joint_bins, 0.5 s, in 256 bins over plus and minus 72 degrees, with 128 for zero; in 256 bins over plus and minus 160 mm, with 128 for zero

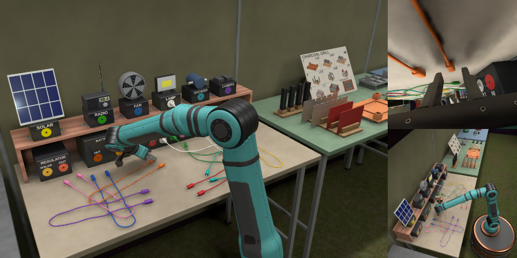R joints -37 10 107 -49 75 114, 678 260 31, 38 -62 -68, 85 53 0, 34. Base. Camera -638 446 819, 86 -25 -45, -28 -96 -1

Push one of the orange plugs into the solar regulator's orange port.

128 128 128 128 128 129 1 128 128 128
